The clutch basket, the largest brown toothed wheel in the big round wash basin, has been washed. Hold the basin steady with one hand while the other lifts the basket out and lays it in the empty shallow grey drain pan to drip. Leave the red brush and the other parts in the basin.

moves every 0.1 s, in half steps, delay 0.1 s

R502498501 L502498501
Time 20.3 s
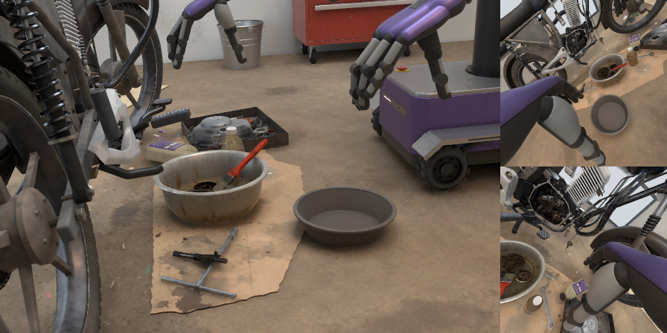C522 R463582683500600500400500490168t526482716i537682718m507683719r478684713l451681680e571535781 L582586565500600500600500510168t526518716i537318718m507317719r478316713l451319680e730523521

hold
Li502500500m501500500r500518502l500504502
Li503500500m502500500r501572488l503539511
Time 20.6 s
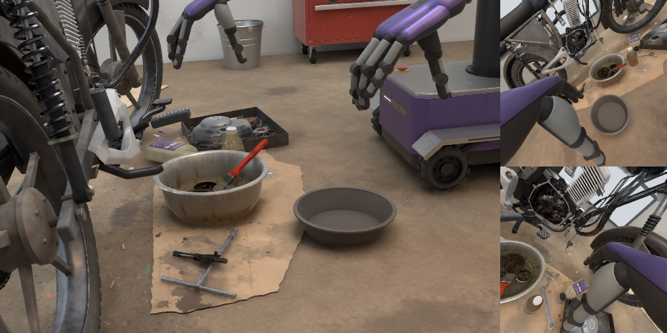C522 R463582683500600500400500490168t526482716i537682718m507683719r478684713l451681680e571535781 L583586565500600500600500510168t526518716i537318718m507317719r478317713l451319680e730523521

Li504500500m503500500r503603448l510593492
Lm503500500r504587407l513606444
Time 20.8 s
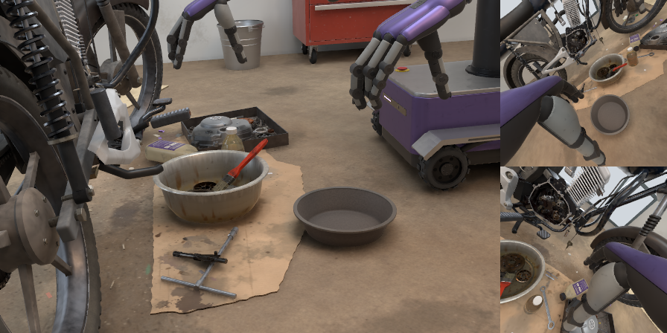C522 R463582683500600500400500490168t526482716i537682718m507683719r478684713l451681680e571535781 L583586565500600500600500510168t526518716i539318718m508317719r478367709l453345689e730523521

Lr503539420l509567421
Lr502507458l502518438
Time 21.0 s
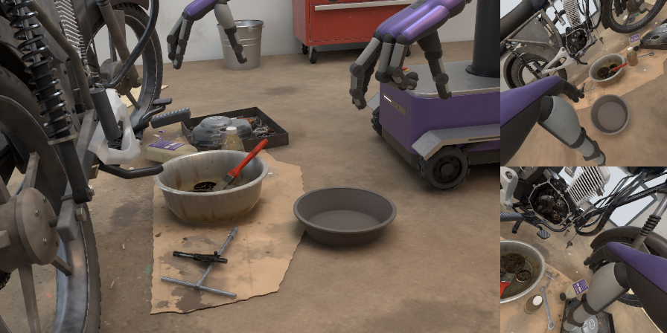C522 R463582683500600500400500490168t526482716i537682718m507683719r478684713l451681680e571535781 L583586565500600500600500510168t526519716i541318718m510317719r482429640l462429650e730523521

Ll500499476
Rt500501500i500499500m500499500r500499500 Lt500499500i500502501m500501500r501500497l501498491
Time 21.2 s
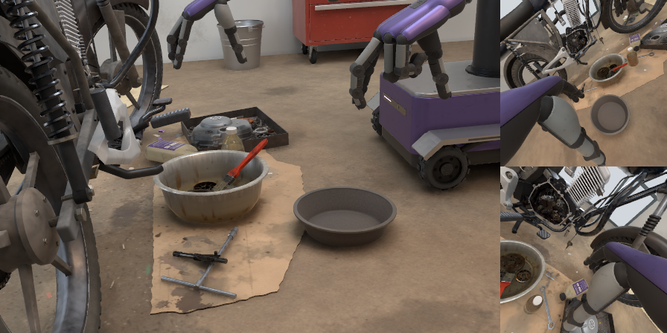C522 R463582683500600500400500490168t526482716i537682718m507683719r478684713l451681680e571535781 L583586565500600500600500510168t526519716i541318718m511317719r482430618l462433611e730523521

R502498499t500509501i500491501m500491500r500491500l500494504 L496502501t500491502i500512501m500509500l501499495
R503502497499498502500t500512501i500486501m500488500r500488500l500491505 L486504504498504499500t500486502i500515501m500512500
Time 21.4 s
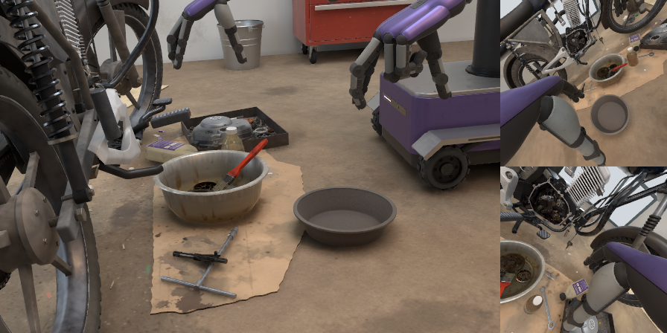C522 R463582683500600500400500490168t526483716i537681719m507682719r478683713l451681680e571535781 L582586565500600500600500510168t526519716i541319719m511318719r483430617l463433607e730523521

R508508494501496502500t500515501i500486500m500488500r500488500l500493504 L469512514496508499500t500486501m500512500
R513514491501494502500t500513500i500489500m500488500r500488500 L452518521496510501500m500512500
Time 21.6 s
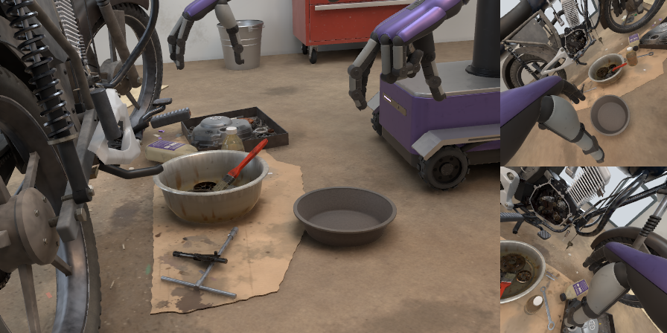C522 R463583682500600500401500489153t526492717i537670720m507673719r478674713l451674684e571535781 L580587566501600499600499508153t526509718i541332720m511327719r483430616l463432605e728524521

R517522484501490504500t500513500i500488500m500488500r500488500l501492504 L435524529496512501500i500504500m500505500
R521528479500488506500t500513500i500487500m500488500r500488500l501490504 L425526535496516501500i500504500m500505500
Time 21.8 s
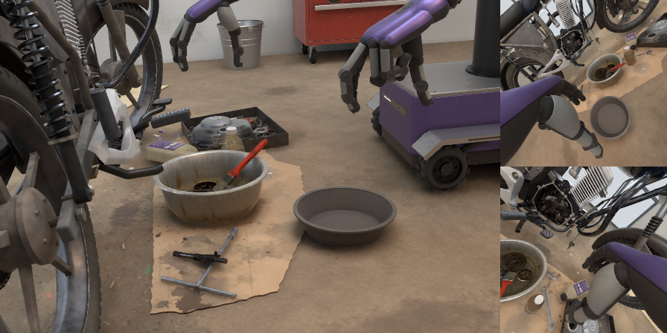C522 R465585681499600500401499487137t526501718i537663719m507666719r478666713l451671685e572536782 L575589568501600496600499504141t526502721i541333720m511334719r483430616l463432605e721528520

R524534476500486506500t500513500i500488500m500488500r500488500l501490504 L419528535495518503500t500498498
R526536474500484506500t500512500i500488500m500488500r500488500l500494502 L419528535494516505500t500499500i500503500m500505500r499500498l500500499
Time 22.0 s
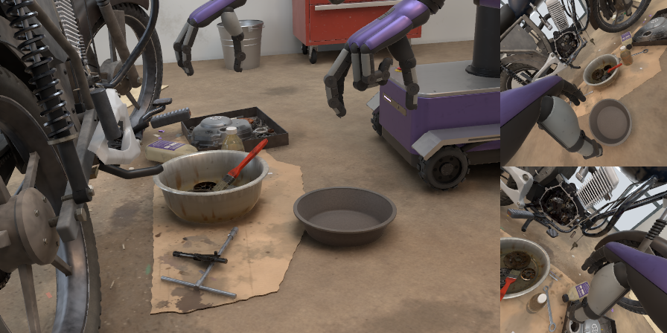C522 R467588679496600501402496482121t526509718i537654719m507658719r478659713l452663688e574537782 L566593572503600493600497498140t526503718i541337720m511336719r483430616l463432605e710533520

R529538473502484507500t500510500i500495500m500488500r500488500l500489502 L420528537496516505500t500489502i500508501m500508500r500500495l501499496
R529540473500484508500t500503500i500495500m500495500r500495500 L420528537496518507500t500496500i500501500m500502500r500500499l501500499
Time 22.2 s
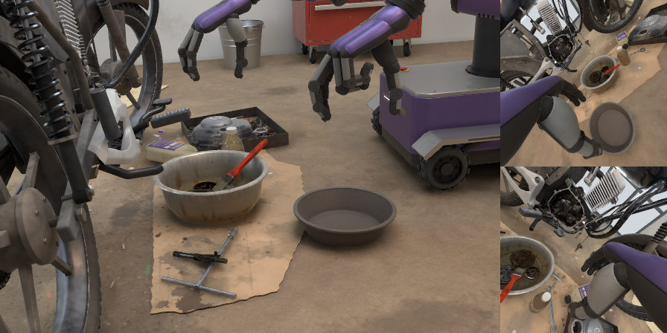C522 R469592676493600501403494475106t526516718i537647719m507650719r478651713l452659690e576539783 L558596575503599489600497493136t526501718i541338720m511338719r483430615l462432604e699538521

R531540472498484508500t500502500i500496500m500495500r500495500l500492501 L421528535498518508500t500491500i500503500m500502500r500499497l501499497
R530540475500484508500t500501500i500498500m500499500r500497500l500495500e518512509 L423530536498516508500t500504499i501496499m500495500r500500503l500500502
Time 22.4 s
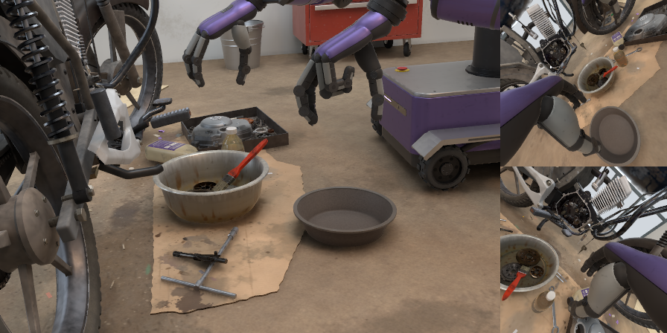C522 R472597673490599501405491470101t526519718i537645719m507646719r478646713l452651691e579541784 L549600579502599486599496486127t527495719i541341720m511341719r483430613l463432603e689542524

R529540473500484508500t500512500i500494500m500496500l500496500e514510508 L423532536498516508500
R529540473498484508500t500503500i500498500m500499500 L422530538497516510500
